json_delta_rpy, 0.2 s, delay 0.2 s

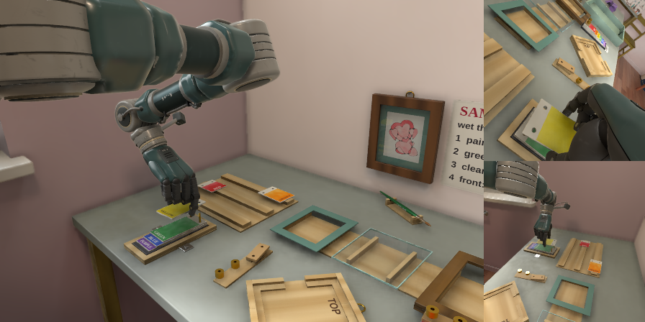R 451 -276 70, 0 2 -100, -78 -62 -1, 35, tips 15 11 124, 15 79 125, 6 44 72, -10 41 64, -22 39 58. Base. Camera -308 -279 449, 92 -17 -35, -19 -98 -4

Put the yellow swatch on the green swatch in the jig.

{"arm": {"grip": 0.35}}
